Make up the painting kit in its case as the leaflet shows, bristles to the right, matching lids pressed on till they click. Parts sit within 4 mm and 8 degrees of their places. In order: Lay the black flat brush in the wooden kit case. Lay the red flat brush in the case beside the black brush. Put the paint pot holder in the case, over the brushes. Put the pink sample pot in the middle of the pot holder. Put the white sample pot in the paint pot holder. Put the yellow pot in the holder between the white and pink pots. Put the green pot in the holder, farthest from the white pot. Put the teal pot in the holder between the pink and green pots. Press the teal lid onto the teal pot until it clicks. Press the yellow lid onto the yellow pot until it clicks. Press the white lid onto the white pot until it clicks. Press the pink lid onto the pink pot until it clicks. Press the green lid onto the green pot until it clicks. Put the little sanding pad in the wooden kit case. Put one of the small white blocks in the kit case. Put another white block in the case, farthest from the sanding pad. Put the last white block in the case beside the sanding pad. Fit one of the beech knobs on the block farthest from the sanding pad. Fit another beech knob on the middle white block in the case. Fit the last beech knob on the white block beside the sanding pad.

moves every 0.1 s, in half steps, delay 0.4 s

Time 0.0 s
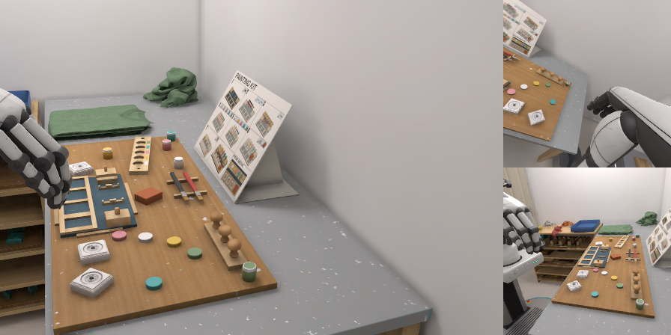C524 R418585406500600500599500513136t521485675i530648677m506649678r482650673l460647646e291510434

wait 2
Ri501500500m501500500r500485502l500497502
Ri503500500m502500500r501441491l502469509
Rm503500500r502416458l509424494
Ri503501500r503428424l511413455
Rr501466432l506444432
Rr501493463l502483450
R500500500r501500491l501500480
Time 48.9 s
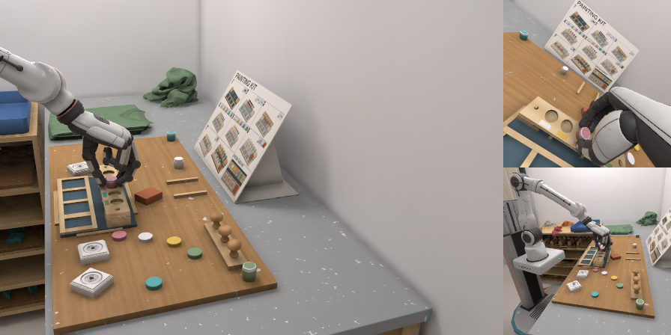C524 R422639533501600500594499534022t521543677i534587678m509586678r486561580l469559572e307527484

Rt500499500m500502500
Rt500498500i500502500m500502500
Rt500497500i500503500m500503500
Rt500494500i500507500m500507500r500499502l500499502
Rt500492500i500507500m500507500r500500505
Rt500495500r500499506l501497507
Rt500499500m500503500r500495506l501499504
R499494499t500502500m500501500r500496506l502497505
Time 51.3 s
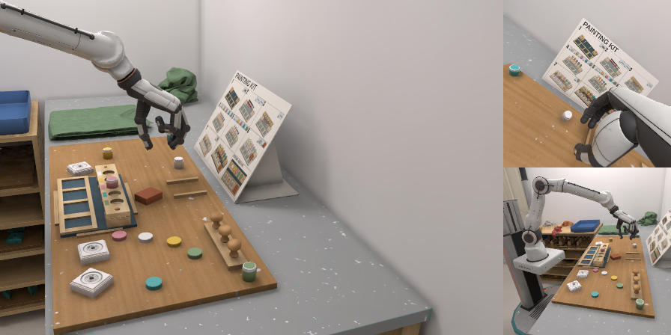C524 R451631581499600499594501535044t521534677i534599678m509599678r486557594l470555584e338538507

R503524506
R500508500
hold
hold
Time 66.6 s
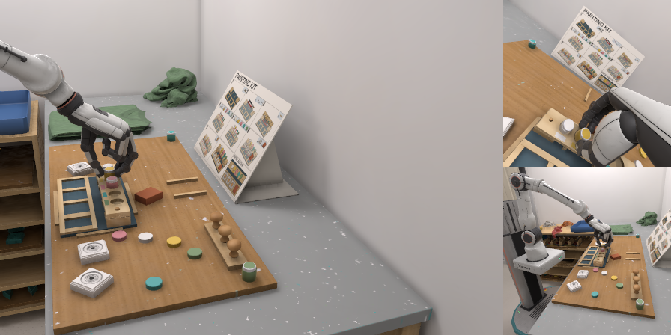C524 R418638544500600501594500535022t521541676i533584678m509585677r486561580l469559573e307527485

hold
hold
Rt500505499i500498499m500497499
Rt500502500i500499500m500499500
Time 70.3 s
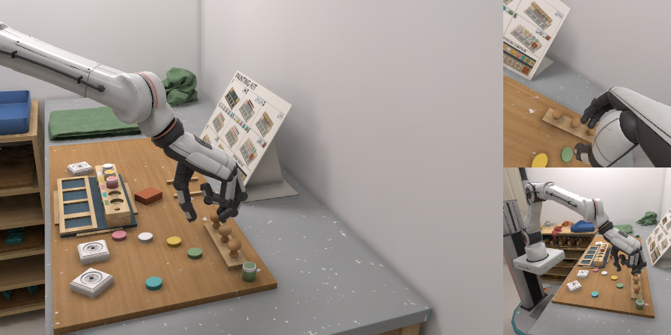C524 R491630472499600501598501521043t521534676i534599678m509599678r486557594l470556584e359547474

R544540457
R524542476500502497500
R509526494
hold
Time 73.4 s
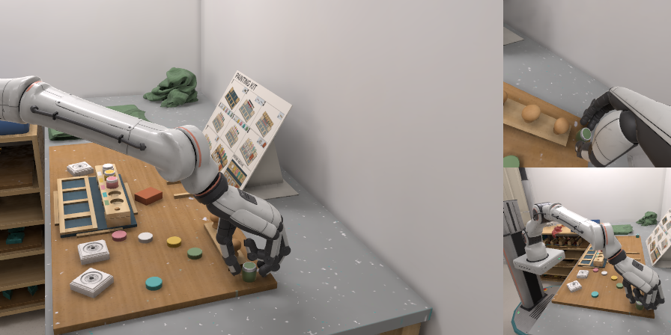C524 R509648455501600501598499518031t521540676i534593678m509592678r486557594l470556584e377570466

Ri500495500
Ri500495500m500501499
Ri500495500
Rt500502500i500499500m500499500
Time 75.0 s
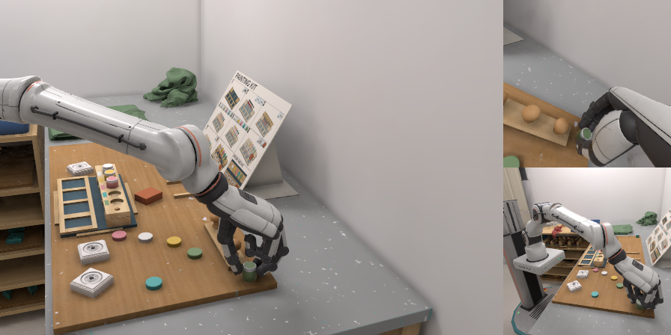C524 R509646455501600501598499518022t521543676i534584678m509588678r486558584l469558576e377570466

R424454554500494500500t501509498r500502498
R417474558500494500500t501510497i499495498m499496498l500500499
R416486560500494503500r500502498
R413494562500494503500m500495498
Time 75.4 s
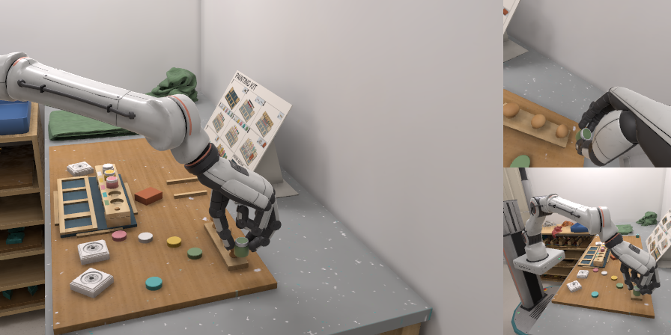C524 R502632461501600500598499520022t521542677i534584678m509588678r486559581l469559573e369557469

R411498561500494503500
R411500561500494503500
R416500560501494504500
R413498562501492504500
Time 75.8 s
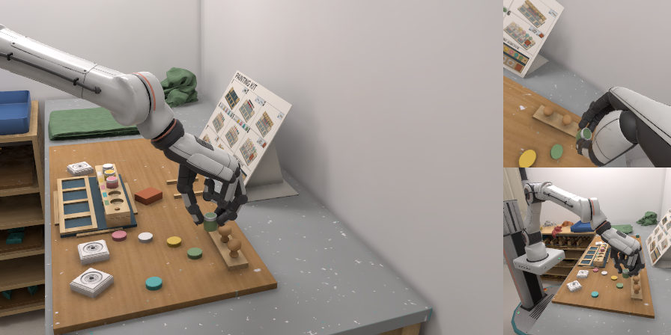C524 R482628475502600500597498524021t521543676i534584678m509587677r486561579l468559572e352542475

R413498562500492503500
R414498561500494503500
R414500561501494504500
R416502560501494504500
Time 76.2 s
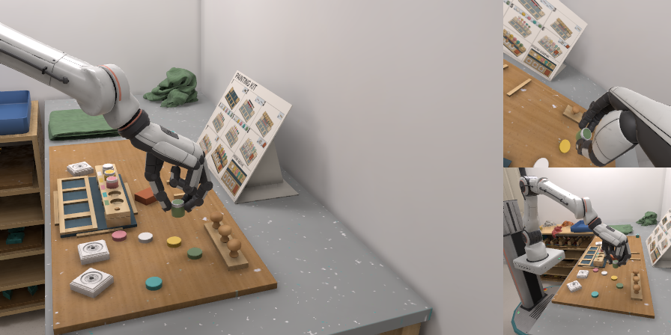C524 R463628489502600500596498529021t521543676i534584678m509587677r486561579l468559572e336533480

R414504558500494503500
R417510558501494501500
R423518556
R443528539
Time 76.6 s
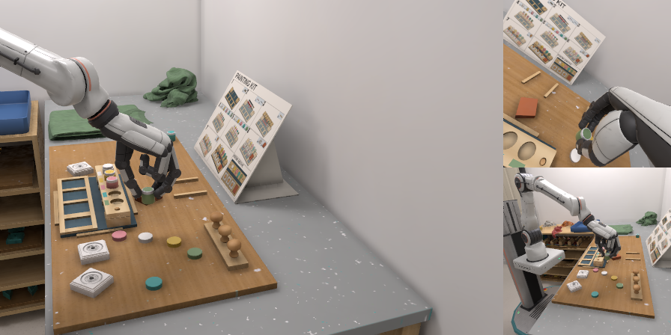C524 R447629500502600500595499532021t521543676i534584678m509587677r486561579l468559572e320528483

R463532525
R483522511501498504500
Rt500508498i499496499m499496499
Rt500507498i499497499m499497499
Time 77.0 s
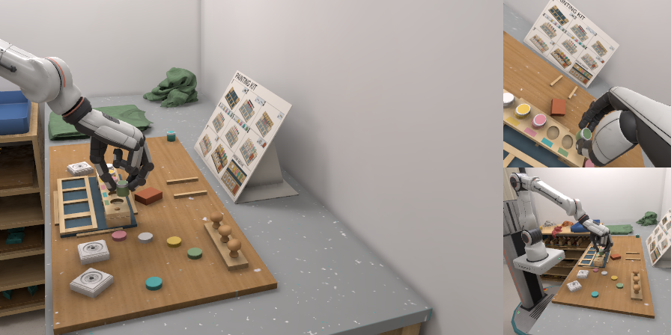C524 R431632512502600500594498534021t521543676i534584678m509587677r486561579l468559572e308527483

Rt500507499
Rm500497499
hold
hold
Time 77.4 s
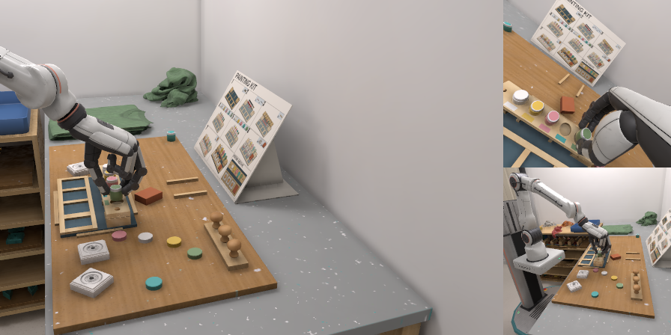C524 R429635513500600500594500535021t521543676i534584678m509588678r486561579l468559572e308527483

R500500497
hold
hold
hold
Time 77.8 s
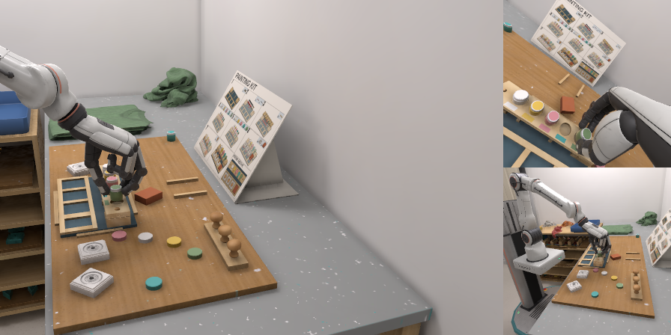C524 R429635513500600500594500535022t521543677i533584678m509588678r486561579l468559572e308527483

R499502499
R499506499
R499510499
R499510499
R499508499
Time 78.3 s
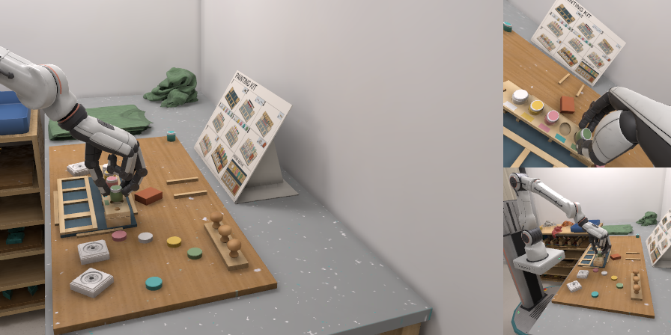C524 R430636513500600500594500535022t521543677i533584678m509588678r486561579l468559572e308527483

R499508499
R499508499
R499506499
R500504500
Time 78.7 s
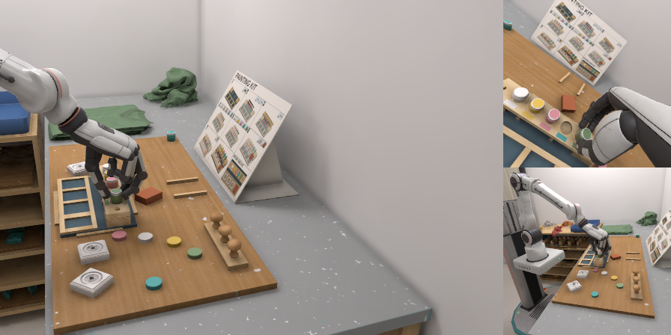C524 R429638513500600500594500535022t521543677i533584678m509588678r486561579l468559572e310527483

hold
hold
Rt500506498i500497499
Rt500502500i500499500m500499500
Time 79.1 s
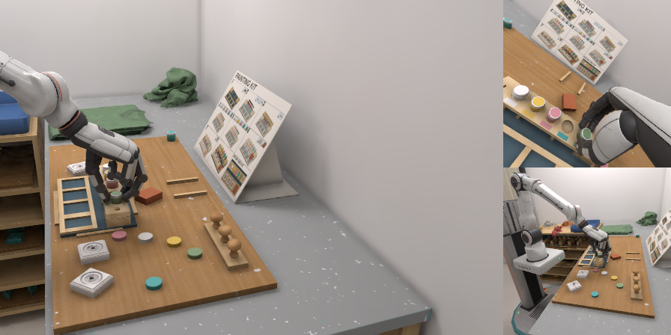C524 R430640513500600500594500535023t521542677i534585678m509588678r486561579l468559572e310527483

Rt500499500i500501500m500501500
Rt500499500i500502500m500502500
Rt500498500i500502500m500502500
Rt500497500i500503500m500503500
Rt500494500i500507500m500505500r500499502l500499502
Rt500492500i500509500m500506500r500500505
Rt500492500r500498505l501498507
Rt500497500r500497509l501499504
R499494499t500502500l502497505
R499472499i500501500r500501505l502498504
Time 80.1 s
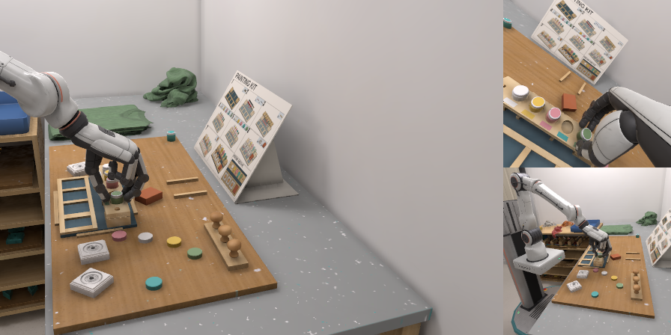C524 R430640513500600500594500535031t521539676i534590678m509593678r486561580l468558573e311527483

R498452507t500499500i500504500m500503500r500500503l501498504
R504454544t500498500r500500503
R507472585500498500500l500500502
R510488608500496500500r500499502l500501502
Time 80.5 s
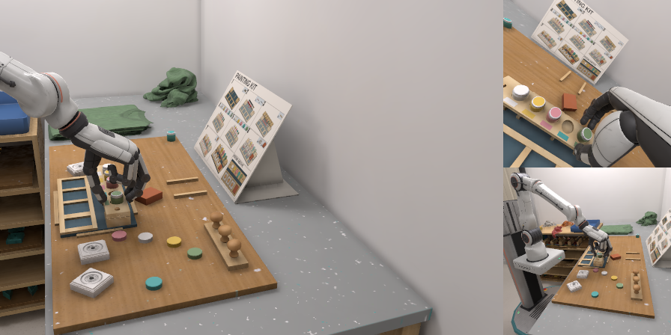C524 R429638513500600500594500535039t521535677i534596678m509596678r486558590l470555580e309527483

R510494613500494500500
R508496612500494500500
R508498612501492499500
R508498612503492497500
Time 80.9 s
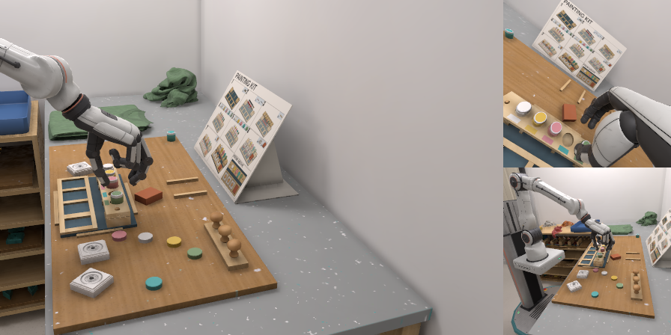C524 R431631525500600500593500536044t521534677i534599678m509599678r486558593l470555583e311527485

R508498612504492499500
R508498612503492500500
R508500612501492499500
R507500610503492497500
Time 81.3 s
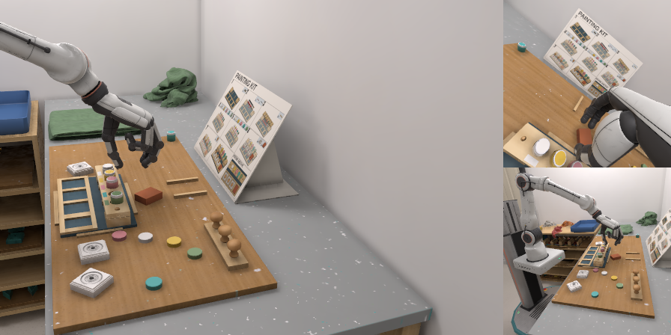C524 R433631550500600499591500540044t521534677i534599678m509599678r486557594l469555584e320529491

R507498610504492499500
R508496609503494500500
R510498608503494500500
R510498610504492499500
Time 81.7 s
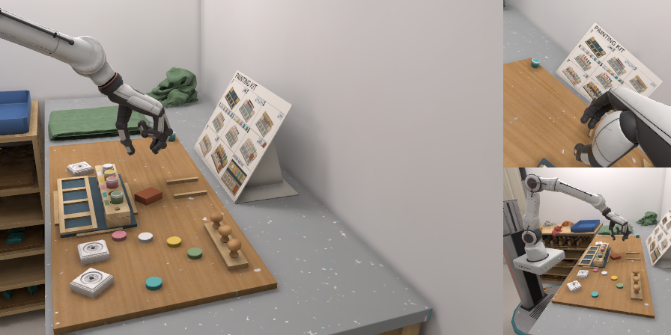C524 R435631574500600499589500545044t521534677i534599678m509599678r486557594l469555584e329533501

R510498610503492497500
R508496609503492497500
R508498612504492499500
R510502610504492499500
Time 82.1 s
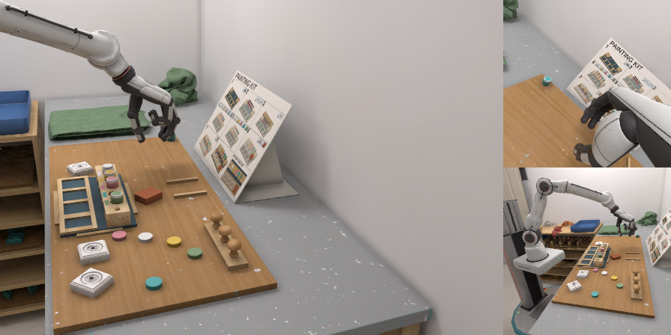C524 R438631599499600499587501550044t521534677i534599678m509599678r486557594l469555584e338540514

R510506605503494497500
R509514598503494497500
R509522586
R508530568
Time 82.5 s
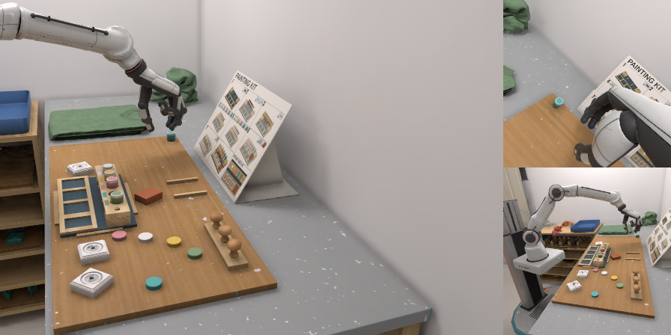C524 R440631626499600500583501555044t521534677i534599678m509599678r486557594l469555584e346553529

R504540544
R503536523
R500518508503498500500
hold
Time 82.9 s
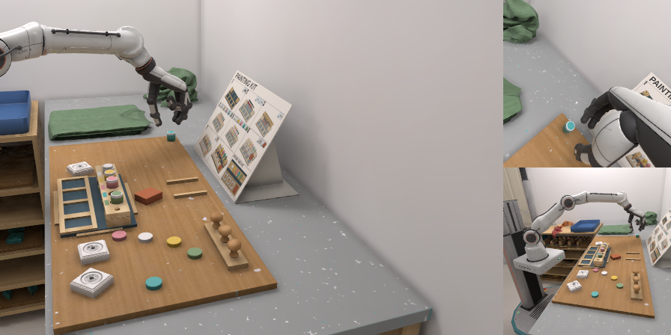C524 R442636645500600499582500557044t521534677i534599678m509599678r486557594l469555584e352573543

R500496497501500499500
hold
hold
R499510496
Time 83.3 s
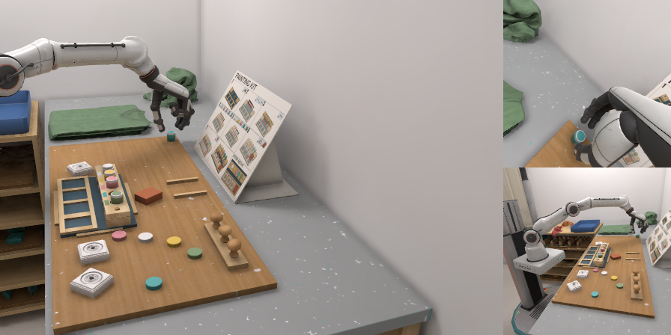C524 R443641649500600500581500558044t521534677i534599678m509599678r486557594l469555584e353577545

R499522496
R499524496
R499518499
R499512499
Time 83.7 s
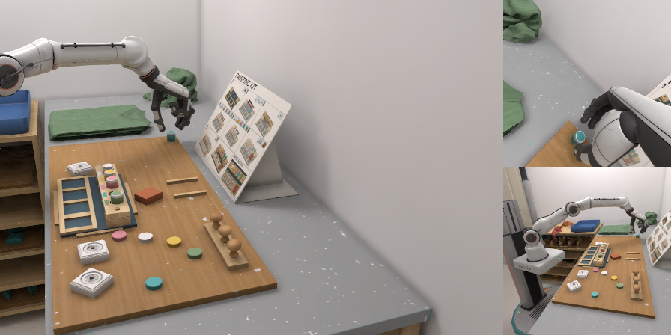C524 R443641649500600501581499558044t521534677i534599678m509599678r486557594l469555584e353577545

R499512499
R497506497
hold
hold
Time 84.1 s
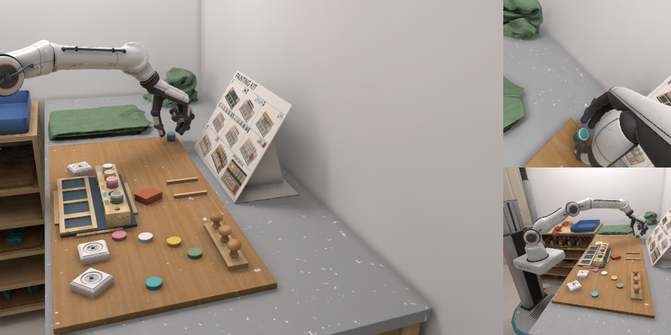C524 R443647649500600501581499558044t521534677i534599678m509599678r486557594l469555584e353577545

Rt500503500i500498500m500497500
Rt500505500i500496500m500495500
Ri500496500
Rt500504500i500495500m500495500
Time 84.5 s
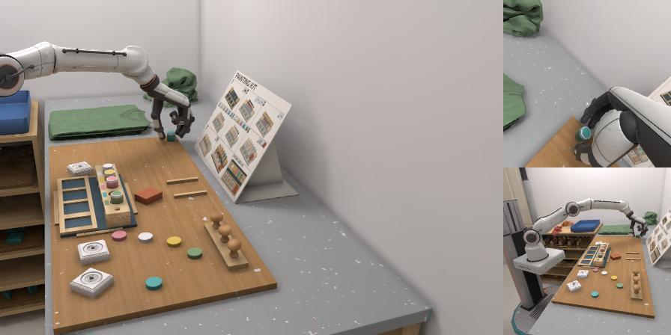C524 R443648649500600501581499558044t521534677i534599678m509599678r486557594l469555584e353577545

Rt500504500i500496500m500495500
Rt500504500i500495500m500495500
Rt500504500i500495500m500495500
Rt500504500i500495500m500495500
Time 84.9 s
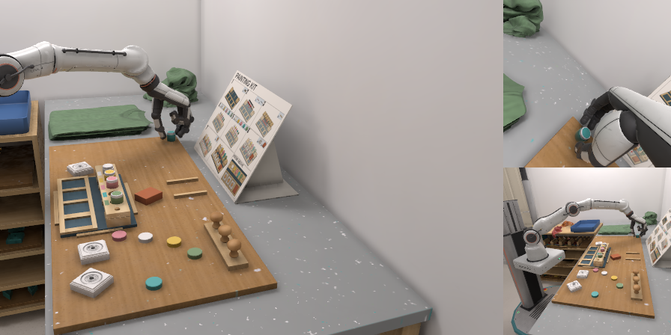C524 R443648649500600501581499558035t521538677i534596678m509594678r486557594l469555584e353577545

Rt500504500i500495500m500495500
Rt500499500i500495500m501500500
Rt500502499i500499500m500499499
Rt500507498i499499499m500497498r500500498l501500499
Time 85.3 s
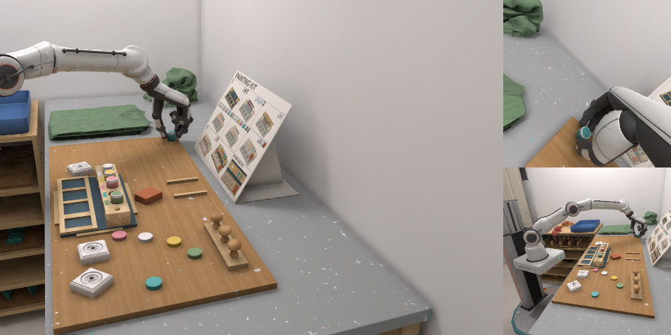C524 R443648649500600501581499558025t521542677i534590678m509588678r486557594l469555584e353577545

Rt501510498m500496498r500500496l501501496
Ri499498499r500500496
Rt501507499r500500496l501501496
Rr500500496l501501497
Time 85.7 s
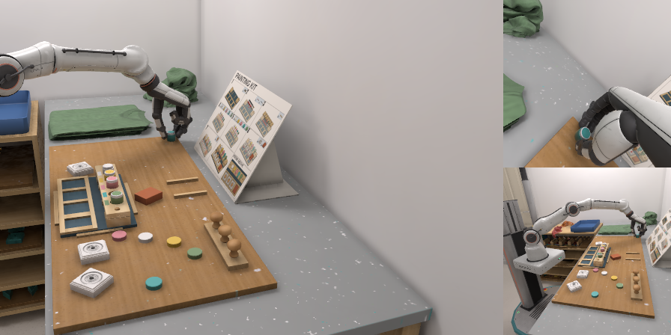C524 R443648649500600501581499558024t521542677i534587678m509587678r486557594l469555584e353577545

Ri500497499r500500496l501501497
Rr500501496l500501497
Rr500501496l500501497
hold
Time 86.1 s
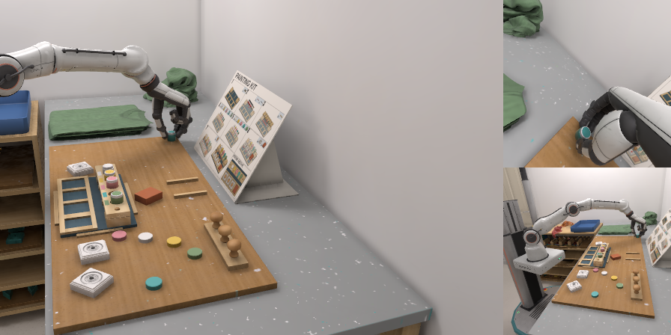C524 R443648649500600501581499558022t522544677i533588678m509587678r486557588l470557579e353577545

Rt500507498r499501497l500501497
hold
R497496497r499502498
hold
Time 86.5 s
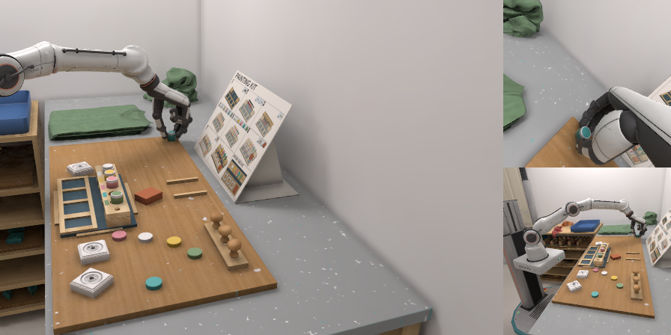C524 R443648649500600501581499558022t522544677i534588678m509587678r486558584l470558576e353577545

hold
Rr500502498
hold
R497484497
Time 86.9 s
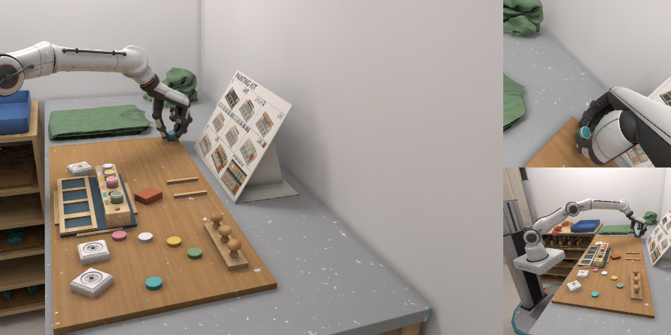C524 R443648649500600501581499558022t522544677i534588678m509587678r486560581l469559573e353577545

R499462496
R497432489
R495412477500502500500
R492408457500504500500t500508498i499497499m499495499l500501499
R491418436500504500500t500509498i499496499
R488434416500506500500t500510497
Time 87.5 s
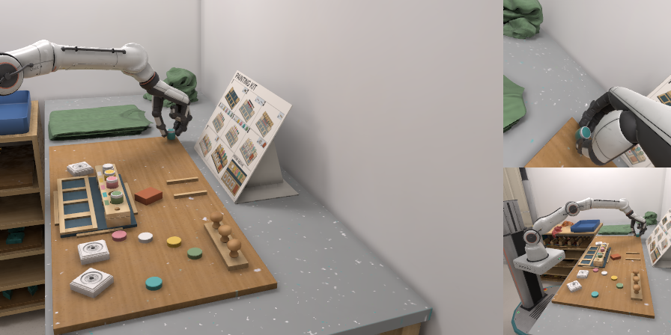C524 R443643648500600501581499558022t522544677i534588678m509587678r486561580l469559573e352575544

R484456404499506501500m500495498
R484476395499506501500
R486488391499506501500t501509498
R486496391497506503500
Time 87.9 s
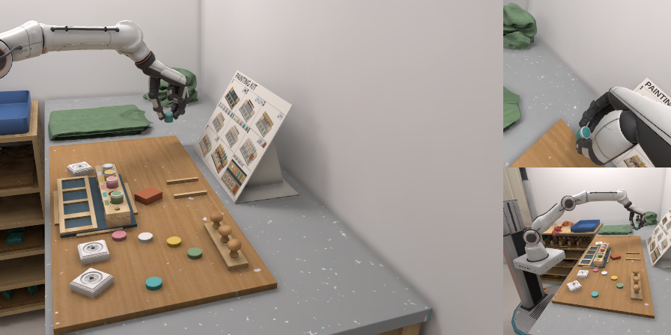C524 R441625638501600502583498556022t522544677i534588678m509587678r486561580l469560572e347558534

R485498389497508503500
R483498391499508501500
R484498392497506500500
R485498389496506501500
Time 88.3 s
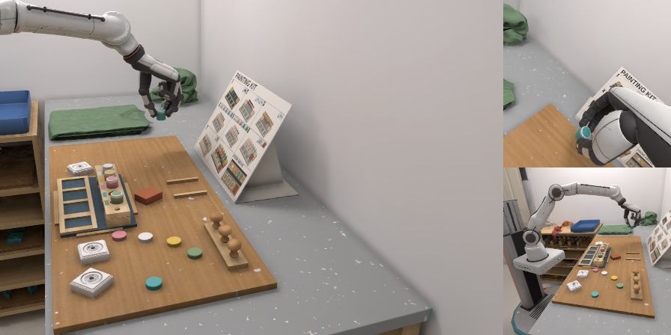C524 R438620616501600502585498552022t522544676i534588678m509587678r486561580l469560572e339543518

R484498392497506503500
R486500391499506501500
R485500389499506501500
R485498389497506503500
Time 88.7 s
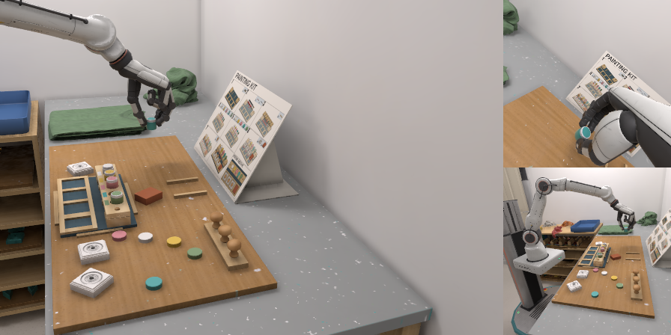C524 R435620593502600502588498547022t522544676i534588678m509587678r486561580l469560572e329533504

R486498394497506503500
R487498392497508500500
R487500390497508500500
R486504394497506503500
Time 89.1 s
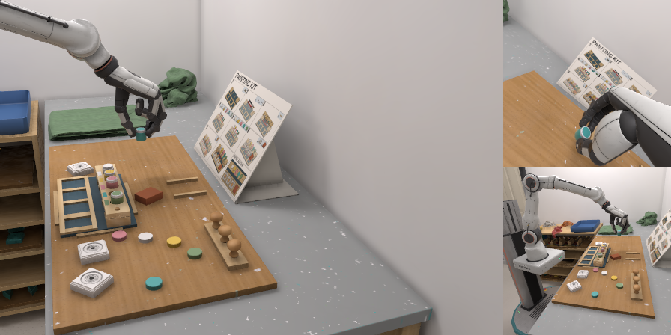C524 R431621569501600502590498543022t522544676i534588678m509587678r486561580l469560572e319529493

R486512394497506503500
R487526398
R488546411497504500500
R491558433
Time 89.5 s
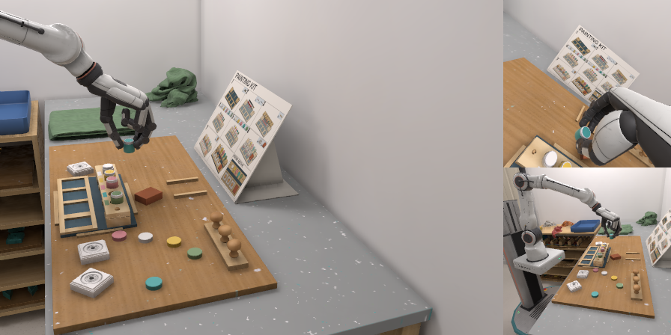C524 R428621546501600502592498538022t522544676i534588678m509587678r486561580l469560572e309527485

R495558460
R499540484
R499518496t499509498
hold
